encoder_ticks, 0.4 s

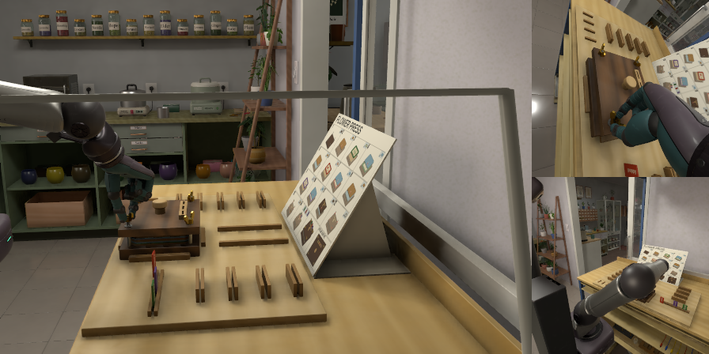R joints 88 46 86 105 -15 54 -61, 453 -91 107, 0 0 -100, 55 83 0, 2, tips 16 35 124, 16 59 126, 6 45 63, -10 43 56, -22 42 51. Torso joints 635. Base. Camera 615 -1172 427, 10 97 -23, 99 -11 -1
3054,2567,3025,3243,1882,2665,1357,2,16,35,124,16,59,126,6,45,63,-10,43,56,-22,42,51,635,0,0,2048

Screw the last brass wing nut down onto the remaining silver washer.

3052,2571,3018,3249,1878,2657,1354,0,16,48,120,18,45,121,6,45,63,-10,43,56,-21,41,51,635,0,0,2048
